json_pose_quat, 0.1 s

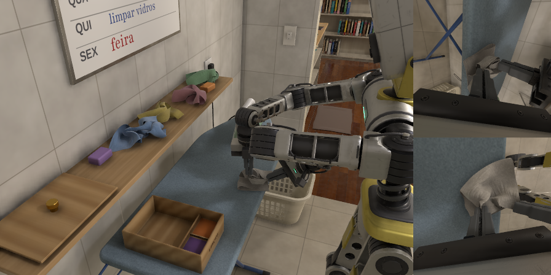R 432 -36 945, -9 0 -100, -99 -13 8, 3. L 354 -34 936, 78 -9 -62, 61 -12 78, 2. Base. Camera 236 941 1653, 30 -81 -50, -94 -33 -2
{"right": {"position": [0.432, -0.036, 0.945], "rotation": [0.027, 0.752, -0.658, -0.034], "gripper": 0.003}, "left": {"position": [0.354, -0.034, 0.936], "rotation": [0.319, 0.688, 0.580, 0.298], "gripper": 0.002}, "base": [0.000, 0.000, 0.000]}

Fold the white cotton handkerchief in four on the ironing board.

{"right": {"position": [0.434, -0.027, 0.932], "rotation": [0.024, 0.729, -0.684, -0.031], "gripper": 0.004}, "left": {"position": [0.353, -0.026, 0.922], "rotation": [0.322, 0.664, 0.607, 0.295], "gripper": 0.004}}
